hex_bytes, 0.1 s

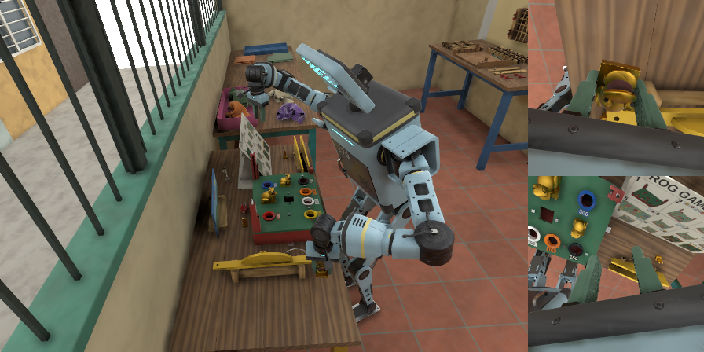R -74 650 1384, 0 100 1, -62 0 79, 38. L 129 950 730, -1 100 0, -98 -1 18, 42. Base. Camera 1065, -5 58 81, 100 8 0

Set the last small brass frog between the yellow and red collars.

7568668E07FF80183DA6875F8417F9803803723B4C800800800
